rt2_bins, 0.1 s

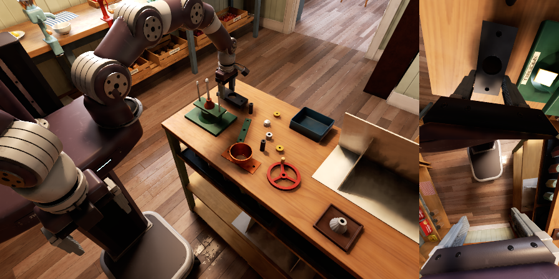R 285 -8 265, 0 0 -100, 0 100 0, 94. L 29 694 41, -2 0 -100, -3 -100 0, 58. Base. Camera 579 22 693, -48 46 -75, 75 66 -7

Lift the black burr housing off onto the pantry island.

0 128 128 128 128 128 128 0 128 128 125 128 128 128 125 128 128 128
